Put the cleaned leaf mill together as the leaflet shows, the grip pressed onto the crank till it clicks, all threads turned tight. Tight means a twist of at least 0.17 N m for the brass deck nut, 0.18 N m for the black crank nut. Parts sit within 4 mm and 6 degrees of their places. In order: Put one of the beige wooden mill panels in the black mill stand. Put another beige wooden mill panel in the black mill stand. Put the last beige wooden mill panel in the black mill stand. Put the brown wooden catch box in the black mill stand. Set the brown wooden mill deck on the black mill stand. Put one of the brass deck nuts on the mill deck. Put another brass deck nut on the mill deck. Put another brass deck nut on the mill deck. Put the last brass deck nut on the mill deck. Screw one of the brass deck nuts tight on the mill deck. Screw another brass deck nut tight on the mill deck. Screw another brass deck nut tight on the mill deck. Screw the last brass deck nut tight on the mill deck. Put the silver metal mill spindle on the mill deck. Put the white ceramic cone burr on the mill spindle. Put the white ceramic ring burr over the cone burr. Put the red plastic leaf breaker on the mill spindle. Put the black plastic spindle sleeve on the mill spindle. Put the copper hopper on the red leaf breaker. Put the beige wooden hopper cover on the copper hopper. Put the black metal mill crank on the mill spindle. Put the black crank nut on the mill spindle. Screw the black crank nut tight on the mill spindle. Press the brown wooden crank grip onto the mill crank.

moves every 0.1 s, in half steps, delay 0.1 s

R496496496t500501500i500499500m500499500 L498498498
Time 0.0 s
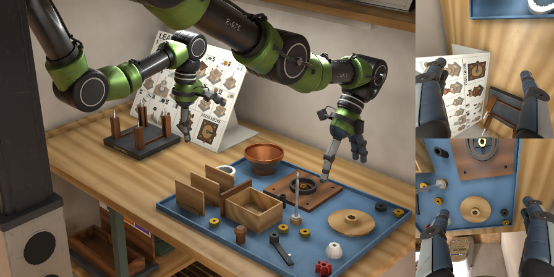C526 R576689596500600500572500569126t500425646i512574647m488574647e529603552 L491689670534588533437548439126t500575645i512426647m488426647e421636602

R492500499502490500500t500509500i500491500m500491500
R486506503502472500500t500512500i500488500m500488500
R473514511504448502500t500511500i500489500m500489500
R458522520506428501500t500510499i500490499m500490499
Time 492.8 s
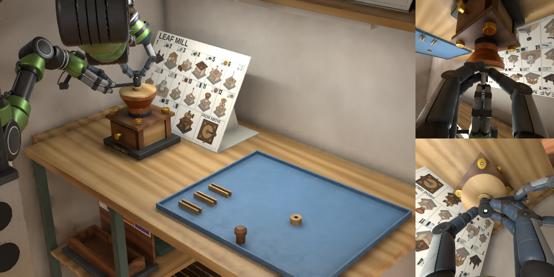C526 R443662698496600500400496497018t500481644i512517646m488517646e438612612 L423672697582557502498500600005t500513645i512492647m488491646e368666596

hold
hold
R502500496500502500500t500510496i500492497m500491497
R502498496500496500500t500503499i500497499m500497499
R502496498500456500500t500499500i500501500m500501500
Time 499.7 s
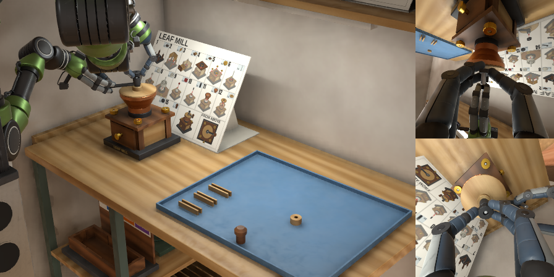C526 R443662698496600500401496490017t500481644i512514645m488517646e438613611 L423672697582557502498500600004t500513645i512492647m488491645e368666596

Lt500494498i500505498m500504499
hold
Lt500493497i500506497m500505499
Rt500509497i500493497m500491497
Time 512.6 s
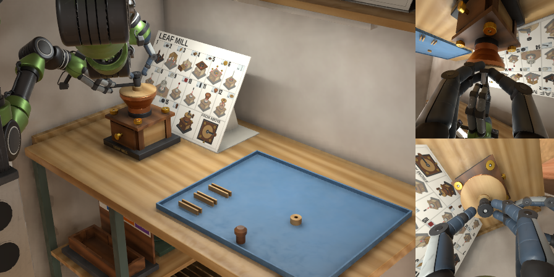C526 R443662698496600497417495444028t500476645i512520647m488522647e439623606 L423672697582557502498500600004t500513645i512492647m488491646e368666596

R502498498504348498500t500504500i500500501
R502498500504386500500t500503500i500499500m500499500
R502500500504438500500t500505498i500495498m500496498
R502504498502516500500t500510496i500490497m500491497
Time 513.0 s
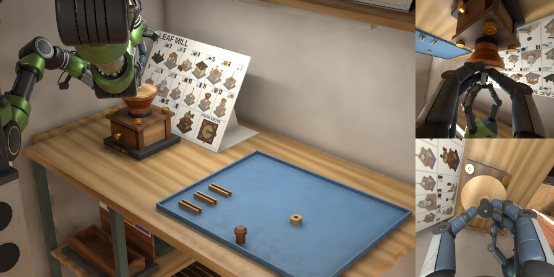C526 R443662698499600496470496405021t500480645i512519647m488518647e443630601 L423672697582557502498500600004t500513645i512492647m488491645e368666596

R502508496500584500500t500513495i500489496m500488496
R502506496500632500500t500509497i500492497m500491497
R502506496502654500500t500509497m500490497 Lt500494498i500505498m500504499
R502504496502660498500t500511496i500491497 Lt500495498i500504498m500503499
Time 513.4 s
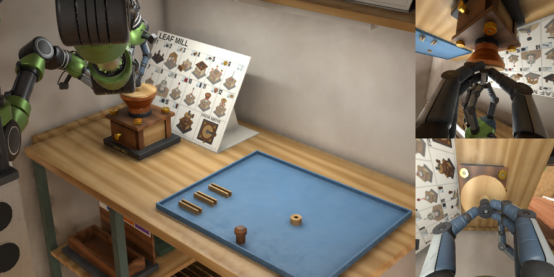C526 R443663698496600497426495433018t500482644i512517646m488517646e440625604 L423672697582557502498500600004t500513645i512492647m488491645e368666596

R504504496502654496500t500512495i500490497m500488496
R504502496500614496500t500513495
hold
R503502494t500512496
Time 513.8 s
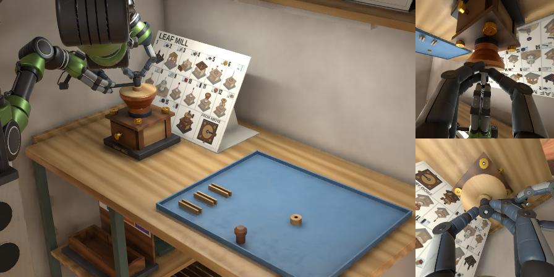C526 R443663698496600500400496494017t500483644i512517646m488517646e438613611 L423672697582557502498500600004t500513645i512492647m488491645e368666596

hold
Lt500494498i500506498m500504499
Lt500493498m500505499
Rt500509497i500492498m500490497 Lt500492497i500507497
R502500496500504498500t500503499i500497499m500497499 Li500506497
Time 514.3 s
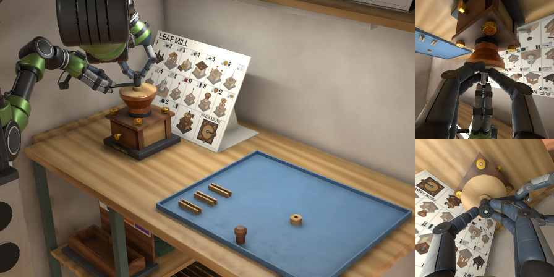C526 R443663698496600500400496498018t500482644i512517646m488517646e438612612 L423672697582557502498500600004t500513645i512492647m488491646e368666596

R502498496500498500500t500499500i500501500m500501500
R502496496500456500500t500498500i500502500m500502500
R500496498500406500500t500497500i500503500m500503500
R500494498500366500500t500496500i500503500m500503500
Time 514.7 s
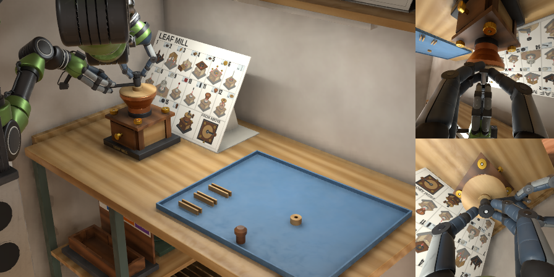C526 R443662698496600499402496481023t500480644i512520646m488520646e438616610 L423672697582557502498500600004t500513645i512492647m488491646e368666596

R500494496500346500500t500502501i500500501m500501500
R502494496502342498500t500502501i500500501 Lt500494498i500505498m500504499
R502496498504348498500i500499500 Lt500495498i500504498m500503499
R502498500504386498500t500501499i500497498m500497499
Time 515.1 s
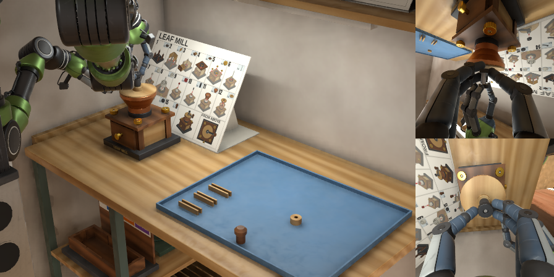C526 R443662698498600495447495415024t500480645i512521647m488521646e442628602 L423672697582557502498500600004t500513645i512492647m488491646e368666596

R502502500504438500500t500507497i500492497m500493498
R502506498502516500500t500513494i500489496m500489496
R502508496500584500500i500490497m500489497
R502506496500632500500t500510497i500493498m500490498
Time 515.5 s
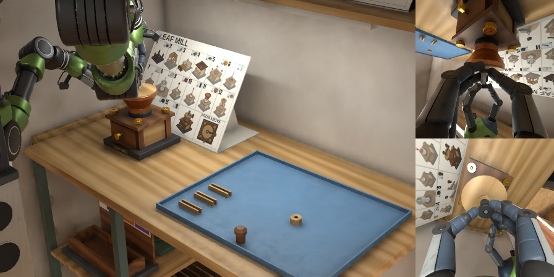C526 R444662698498600496457496410018t500483643i512516645m488519645e442630601 L423672697582557502498500600004t500513645i512492647m488491646e368666596

R502506496500654500500t500511497i500492498m500489497
R502504496502662498500t500511496m500488496
R504504496502654496500t500509497i500494498m500491497
R504500496501616494500t500503499i500498499m500497499
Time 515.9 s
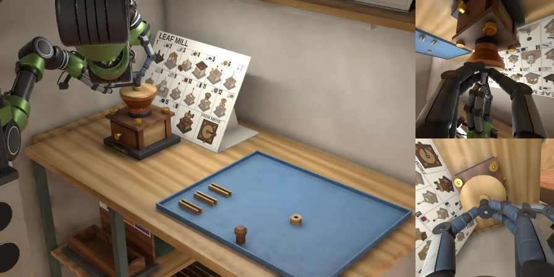C526 R443663698495600499405495469017t500483644i512515645m488519646e439619608 L422672697582557502498500600004t500513645i512492647m488491646e368666596

R504498496499564494500t500499500i500501500m500501500
R502496496500486496500t500498500i500502500m500502500
R502494496500418498500t500496500i500503500m500503500
R502494496500370500500 Lt500494498i500506498m500504499
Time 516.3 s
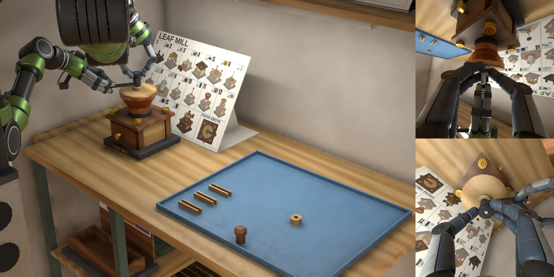C526 R443663698496600499402496480023t500480644i512518645m488521646e438616610 L423672697582557502498500600004t500513645i512492647m488491646e368666596

R502494496500348500500t500497502i500498502m500497501 Lt500493497i500506497
R502494498502342500500t500496502i500498502 Lt500495498i500505498m500503499
R502496498502350498500t500497501i500497501
R502498500504386498500t500501500i500499500m500499500
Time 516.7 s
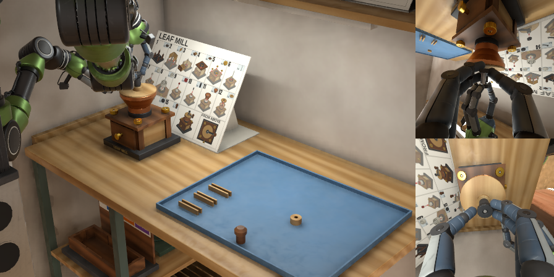C526 R443662698498600495448495415026t500476645i512517647m488519647e442628602 L423672697582557502498500600004t500513645i512492647m488491646e368666596

R502500500504438498500t500508498i500495498m500495498 Li500504498
R502504498502516500500t500514496i500491497m500491497
R502508496502584500500t500516494i500488495m500488495
R502506496500632500500t500513495
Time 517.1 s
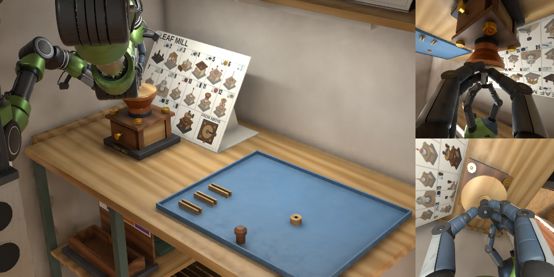C526 R443663698498600496457496410018t500481644i512515646m488518646e442630601 L423672697582557502498500600004t500513645i512492647m488491645e368666596

R502506496502654500500t500513495i500489496m500487495
R502504498502660498500m500488496
R504502496502654496500t500509497i500492497m500491497
R504500496500616496500t500503499i500497499m500497499
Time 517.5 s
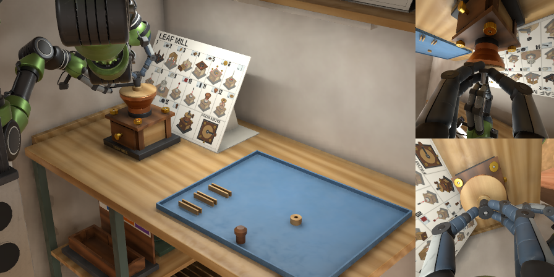C526 R443663698495600499405495470017t500482644i512514645m488517646e438619608 L423672697582557502498500600004t500513645i512492647m488491645e368666596

R504498496500564496500t500499500i500501500m500501500
R504496496500486498500t500498500i500502500m500502500
R502494496500418498500t500497500i500503500m500502500 Lt500494498i500506498m500504499
R502494496500370500500t500497500i500503500m500502500
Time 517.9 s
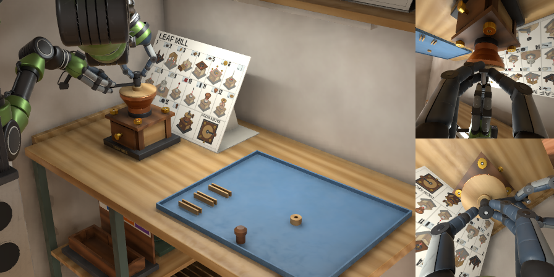C526 R443663698496600499402496480022t500479644i512517646m488520646e438616610 L423672697582557502498500600004t500513645i512492647m488491645e368666596

R502494496500346500500t500501502i500502501m500501501
R502494498502340498500i500502501m500501501 Lt500495498i500504498m500503499
R502496498504348498500
R502498500504386498500t500500499i500499500m500499500
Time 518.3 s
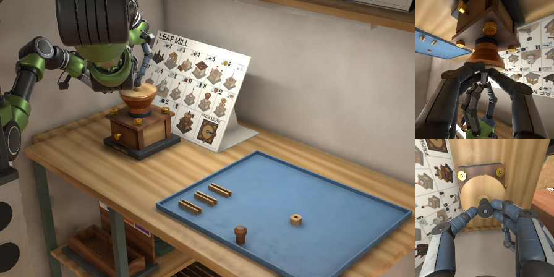C526 R443662698498600496448495415024t500479646i512520647m488522647e442628602 L423672697582557502498500600004t500513645i512492647m488491645e368666596

R502500500504438500500t500507497i500494498m500493498
R500504498502516500500t500512495i500489496m500489496
R502506496500584500500t500515495i500487496m500487496
R501506494500632500500i500490497
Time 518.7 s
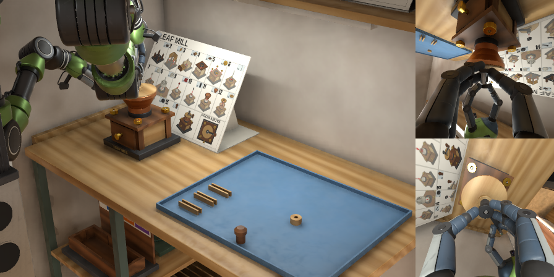C526 R443663698498600496457496410018t500483644i512515645m488519646e442630601 L423672697582557502498500600004t500513645i512492647m488490645e368666596

R502506496500654500500t500513495
R502504496502662498500m500488496
R502504496502654496500t500509497i500493498m500491497
R504500496499616494500t500503499i500498499m500497499
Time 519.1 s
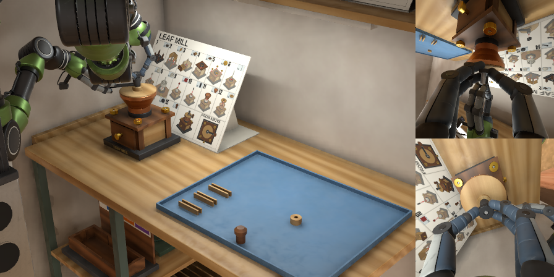C526 R443663698495600499405495470017t500483644i512515645m488519646e439619608 L422672697582557502498500600004t500513645i512492647m488491645e368666596

R504498496500564496500t500499500i500501500m500501500
R504496496500486498500t500498500i500502500m500502500
R502494496500418500500t500497500i500503500m500503500
R502494496500370500500t500496500i500503500m500503500
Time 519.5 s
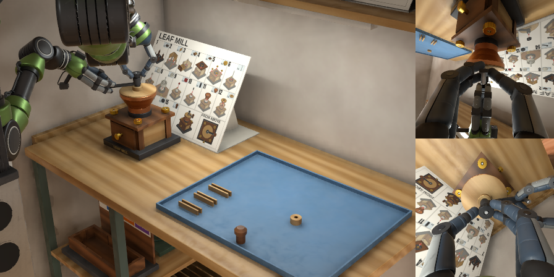C526 R443663699496600499402496480022t500481644i512518646m488522646e438616610 L423672697582557502498500600004t500513645i512492647m488491645e368666596

R502494496500348498500t500497501i500502501m500496500
R502494496502342498500t500497501i500502501m500496500
R500496498504348498500t500497501i500502501m500496500
R500498500504386498500t500498501m500496500
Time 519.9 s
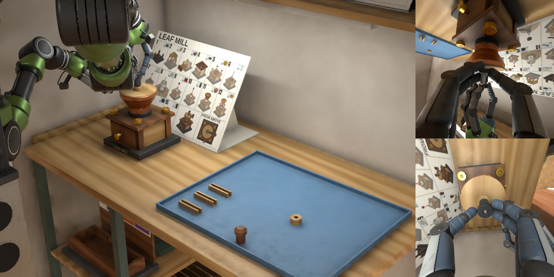C526 R443662698498600495447495415026t500477645i512521646m488519646e442628602 L423672697582557502498500600004t500513645i512492647m488490645e368666596

R502502500504438500500t500502500i500498500m500499500
R502504498502516500500t500509497i500492498m500495498
R502508496500584500500t500515495i500488496m500491496
R502506496500632500500t500514495i500489496m500490496
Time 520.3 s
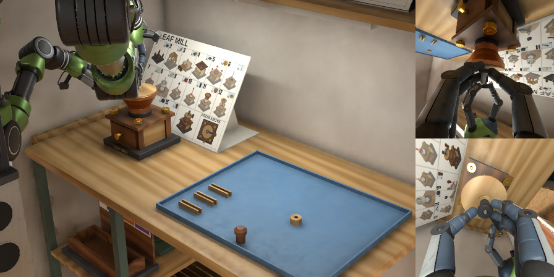C526 R443663698498600496457496410020t500481644i512517646m488517646e442630601 L423672697582557502498500600004t500513645i512492647m488490645e368666596

R502504496502654500500t500508498i500494498m500492498
R502502498502660498500t500509498m500491498
R504502496502652496500t500510497i500492498m500489497
R504500496500612496500t500512496i500491497m500488496
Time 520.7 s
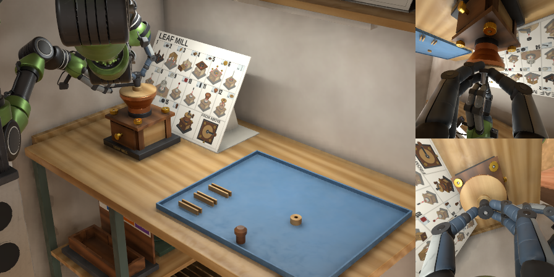C526 R443663698495600499405495470019t500481644i512516645m488517646e439619608 L423672697582557502498500600004t500513645i512492647m488491645e368666596

R505502493500566496500
hold
R503502494 Lt500494498i500505498m500504499
Li500506498
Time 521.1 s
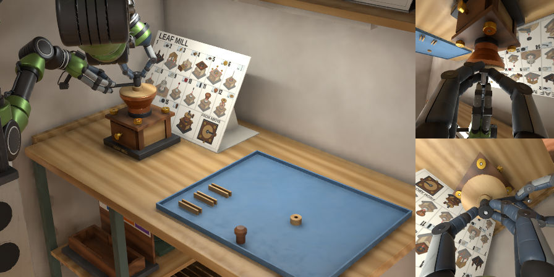C526 R443663698496600500400496497018t500482644i512516645m488517646e438613611 L423672697582557502498500600004t500513645i512492647m488491645e368666596

Lt500493497i500507497m500505498
Rt500509497i500493498m500491497
R502498498500504500500t500503499i500498499m500497499 Lm500505499
R502496498500498500500t500499500i500501500m500501500
R500494498500456500500t500498500i500502500m500502500
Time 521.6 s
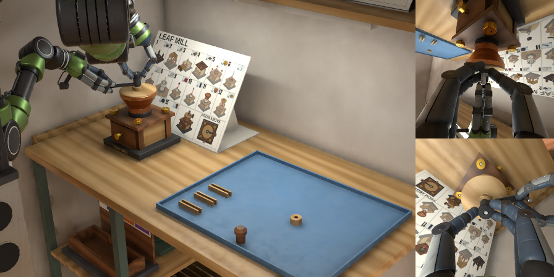C526 R443663698496600500400496499020t500481644i512518646m488519646e438612612 L423672697582557502498500600004t500513645i512492646m488491646e368666596

R500492498498406500500t500497500i500503500m500503500
R500492496500366500500t500497500
R502494496500346498500t500501502i500501501m500497501
R502496496502342498500i500502501 Lt500494498i500505498m500504499
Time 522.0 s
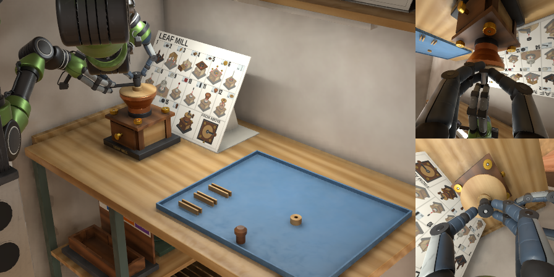C526 R443662698496600497412495453026t500478644i512520646m488521646e439623606 L423672697582557502498500600004t500513645i512492647m488491646e368666596

R502496498504348498500m500496500 Lt500495498i500504498m500503499
R500498500504386500500t500502499i500498499m500498499
R502500500504438500500t500507497i500493498m500495498
R502506498502516500500t500513494i500488496m500490496 Lm500504499
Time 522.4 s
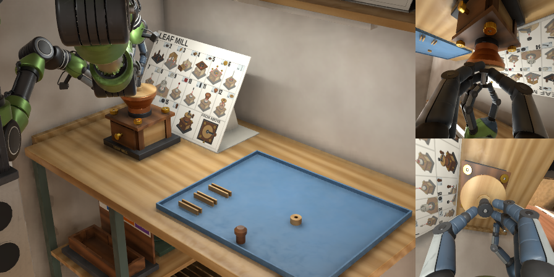C526 R443662698499600496467496406022t500480645i512521646m488518647e443630601 L423672697582557502498500600004t500513645i512492647m488490646e368666596

R504508496500584500500t500513495i500489497m500489496 Lt500494498i500505498m500505499
R504506496500632500500t500513495i500489497m500488496 Lt500493497m500505498
R502506496500654500500m500488496 Li500506497m500506498
R502504496502662498500i500490497 Lt500494498i500505498m500505498
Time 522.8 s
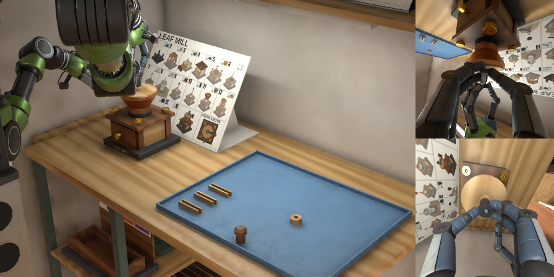C526 R443663698497600496433495426017t500483644i512517645m488517646e440626604 L423672697582557502498500600004t500513645i512492647m488491646e368666596

R504504496502654496500t500509497i500493498m500491497 Lt500495499i500504499m500504499
R504500496500616496500t500503499i500497499m500497499
R503498494500564496500t500499500i500501500m500501500 Lt500494498i500504498
R502496496500486498500t500498500i500502500m500502500 Lt500493497i500505497m500505498
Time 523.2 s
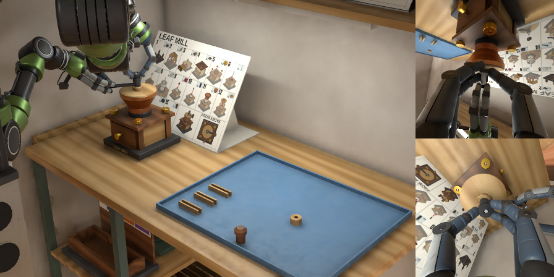C526 R443663698496600500400496493019t500482644i512518645m488518646e438613611 L422672697582557502498500600004t500513645i512492647m488491646e368666596

R502494496500418498500t500497500i500503500m500503500 Lt500492497i500506497
R502494496500370498500t500497500i500503500m500503500
R502494496500348498500t500499501i500500501m500499500 Lm500506498
R502496496502342498500t500505499i500495499m500494499
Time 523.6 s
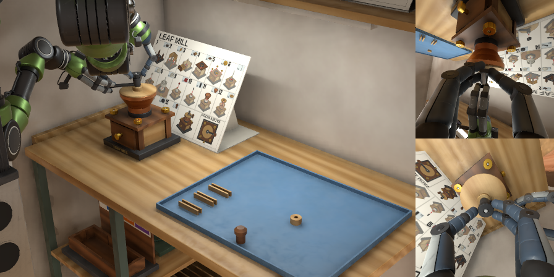C526 R443662698496600498412495453025t500479644i512521646m488520646e439624606 L423672697582557502498500600004t500513645i512492646m488490645e368666596

R502496498502348498500t500512497i500490498m500490498
R502498500504386500500t500514495i500489496m500489496 Lt500495498i500504499m500504499
R502500500504438500500i500491497
R502504498502516500500t500512495i500490497m500488496 Li500505498m500505499
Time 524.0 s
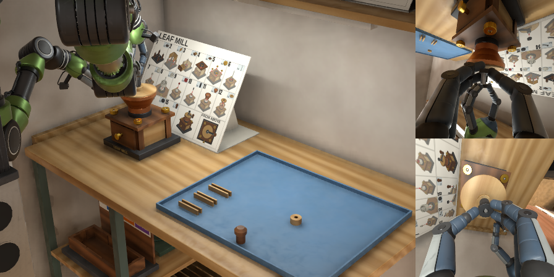C526 R443662698499600496467496406018t500483644i512517645m488517646e443631601 L423672697582557502498500600004t500513645i512492647m488490646e368666596

R502506496500584500500t500512496 Lt500494497i500506497m500506498
R502506496500632500500 Lt500493497
R502506496500654500500
R504506496502662498500
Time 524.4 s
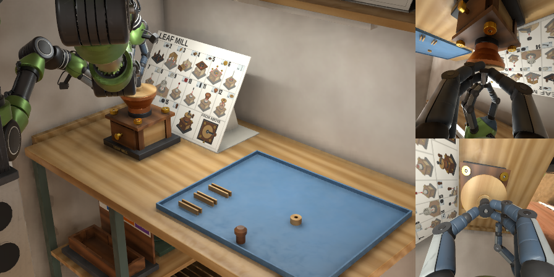C526 R443663698497600497433495426017t500483644i512517645m488516645e440626604 L423672697582557502498500600004t500513645i512493647m488491646e368666596

R504506496502654496500
R504504496499614494500
hold
R503504494
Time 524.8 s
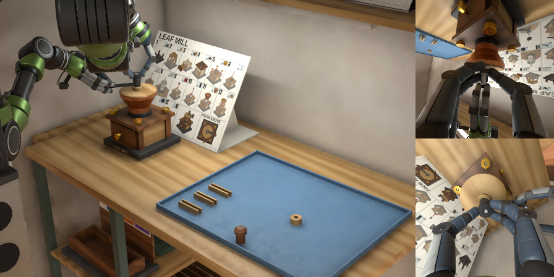C526 R443663698496600500401496490017t500483644i512517645m488516646e438613611 L422672697582557502498500600004t500513645i512493646m488491645e368666596

R503504494500512498500
hold
hold
hold
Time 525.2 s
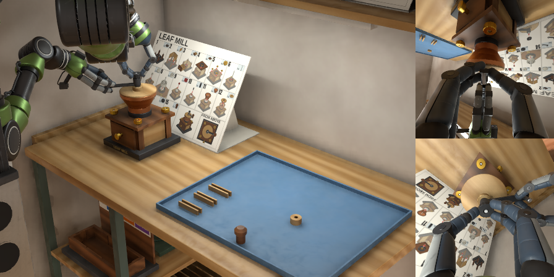C526 R443663698497600500400497498017t500483644i512517645m488516646e438612612 L423672697582557502498500600004t500513645i512493646m488491645e368666596

R502502496498504500500t500509497i500493498m500492497
R502500496498498500500t500503499i500498499m500497499
R500498496498458500500t500499500i500501500m500501500
R500496496500408500500t500498500i500502500m500502500
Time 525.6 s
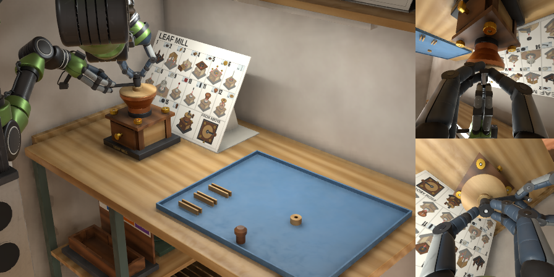C526 R443662698496600500400496494019t500482644i512518645m488518646e438612612 L423672697582557502498500600004t500513645i512493646m488491645e368666596

R500496496500366500500t500497500i500503500m500503500
R502496496502346500500t500499501i500500501m500500501
R502494496502340500500t500507499i500495500m500494499
R502496498504348498500t500513496i500490498m500489497
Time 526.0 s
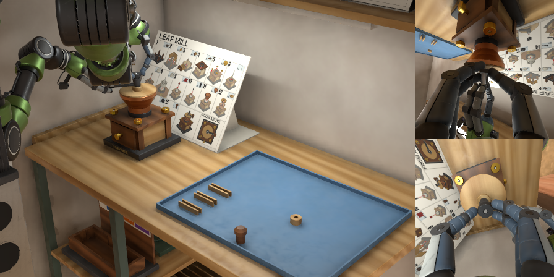C526 R443662698497600496431495428021t500480645i512519646m488518646e440626604 L422672697582557502498500600004t500513645i512493646m488491645e368666596

R502498500504386498500t500514495i500489497m500489496
R502500500504438500500t500514495i500489496m500488496
R502504498502516500500
R502506496500584500500
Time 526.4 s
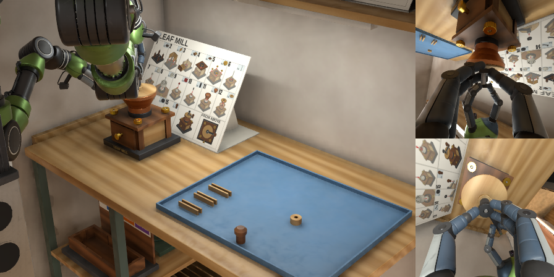C526 R443662698499600496468496405017t500483644i512517646m488517646e443631601 L423672697582557502498500600004t500513645i512493646m488491646e368666596

R502506496500632500500t500511496i500491497m500490497
R502506496500654500500t500513495i500490497m500488496
R504506496502662498500
R504504496502654496500t500510497i500493498m500491498
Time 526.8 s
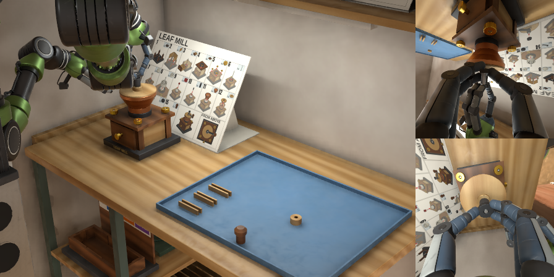C526 R443663698495600498413495450017t500483644i512517646m488517646e439622606 L422672697582557502498500600004t500513645i512493646m488491645e368666596

R504502496499618494500t500503499i500497499m500497499
R503500494500566496500t500499500i500501500m500501500
R504496496500486498500t500498500i500502500m500502500
R502494496500418498500t500497500i500503500m500503500
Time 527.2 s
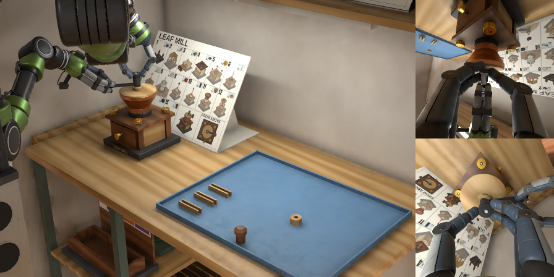C526 R443663698496600500400496492020t500481644i512519646m488519646e438613611 L422672697582557502498500600004t500513645i512493646m488491645e368666596

R502494496500370498500t500496500i500503500m500503500
R502494496500348498500t500501501m500501500
R502496496502342498500i500501501
R502496498502348498500i500501501m500501500
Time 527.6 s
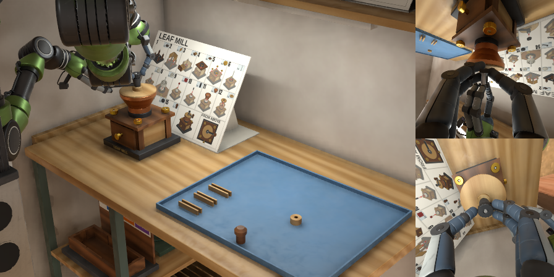C526 R443662698497600496431495428024t500480645i512521646m488521646e440626604 L422672697582557502498500600004t500513645i512493646m488491645e368666596

R502500500504386500500t500499500
R502500500504438500500t500505498i500496499m500496499
R502506498502516500500t500511496i500491497m500491497
R502506496500584500500t500515494i500488496m500488496
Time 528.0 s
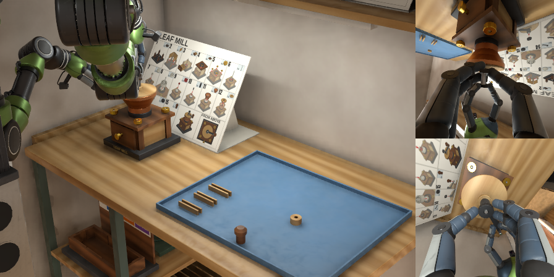C526 R443663698499600496468496405020t500482644i512519646m488520646e443631601 L422672697582557502498500600004t500513645i512493646m488491645e368666596

R502506496500632500500t500510496i500493498m500490497
R500504496500654500500t500511496i500494498m500488497
R502502498502662498500m500488496 Li500504499m500506498
R502502496502654496500t500512496i500493498m500487496
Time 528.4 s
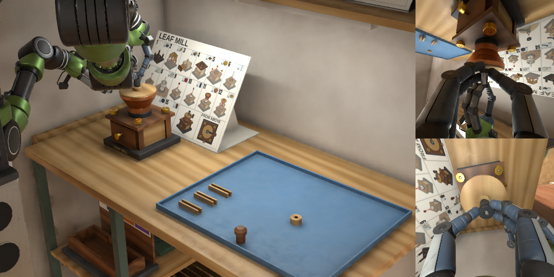C526 R443663698495600497413494450017t500484644i512516645m488520646e439623606 L422672697582557502498500600004t500513645i512493646m488491645e368666596

R504500496501614494500m500486496
hold
R503500494500530496500
hold
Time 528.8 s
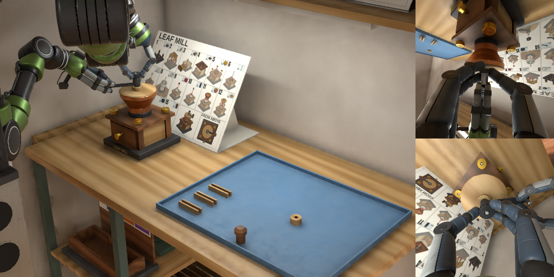C526 R443663698496600500400497496017t500484644i512516645m488519646e438613611 L422672697582557502498500600004t500513645i512493647m488491645e368666596

hold
hold
R500498498500506500500t500509497i500495499m500490497
R498494498500500500500t500503499i500498500m500497499
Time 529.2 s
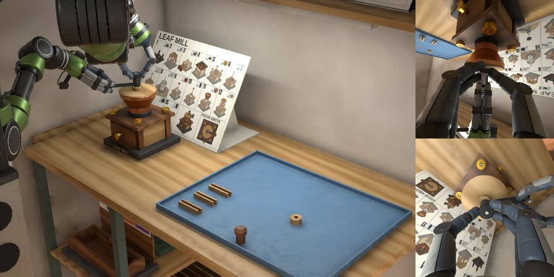C526 R443663698497600500400497498017t500484644i512516645m488519646e438612612 L422672697582557502498500600004t500513645i512493647m488491645e368666596

R498492498500458500500t500499500i500501500m500501500
R498492498500408500500t500498500i500502500m500502500
R500492498500366500500t500497500i500503500m500503500
R502492496500346500500t500500501i500501501m500499500
